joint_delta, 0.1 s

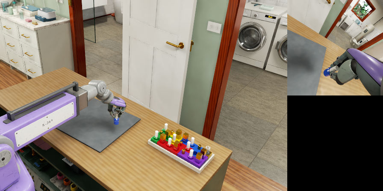R joints -19 87 40 -15 -53 27, 652 182 154, 0 1 -100, 100 -4 -1, 7, tips 15 35 122, 24 57 122, 7 58 122, -8 28 65, -17 31 57. Torso joints 702. Base. Camera 9 -794 982, 55 66 -52, 78 -62 5

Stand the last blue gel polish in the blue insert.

R551501517512505468493t501514495i498493498m500494497r500500499l501499501 B500500500
